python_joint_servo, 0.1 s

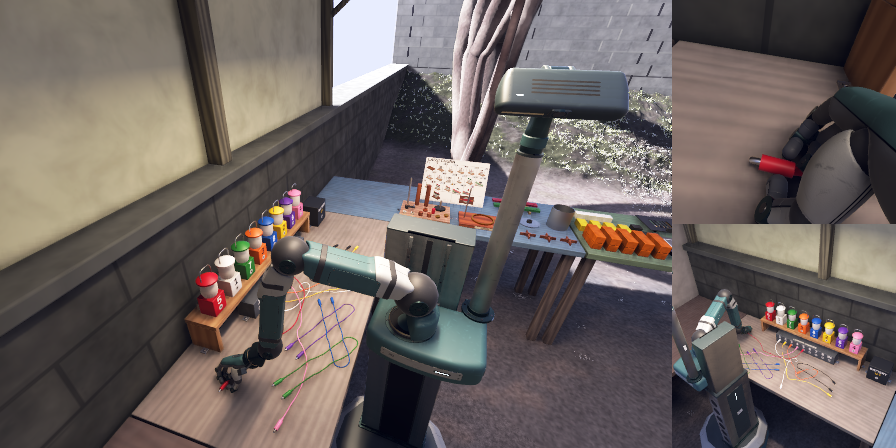R joints 71 66 107 -39 44, 278 -523 757, 48 -12 -87, -25 -97 0, 10, tips 17 29 106, 18 65 108, 6 43 74. Torso joints 688. Base. Camera 727 42 1752, -80 -32 -51, -39 92 2
arm.servo_j([1.236, 1.149, 1.865, -0.677, 0.762])
arm.gripper.move(0.010)
arm.move_thumb(0.017, 0.029, 0.106)
arm.move_index(0.018, 0.065, 0.108)
arm.move_middle(0.006, 0.043, 0.074)
torso.move(0.688)
base.move(0.000, 0.000, 0.000)

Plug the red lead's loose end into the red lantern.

arm.servo_j([1.235, 1.152, 1.863, -0.678, 0.763])
arm.move_index(0.017, 0.065, 0.108)
